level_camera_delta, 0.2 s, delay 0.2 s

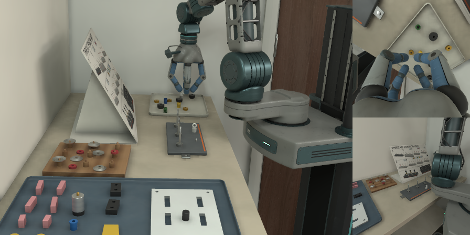R 52 416 1581, 0 100 3, -1 -3 100, 26, tips 0 -22 157, 22 0 157, 0 23 157, -22 0 157. Base. Camera 504, 1 32 95, 100 -4 0

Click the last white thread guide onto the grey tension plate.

R491496594502501500499t500499500i500500500m500500500r500500500 B500500500
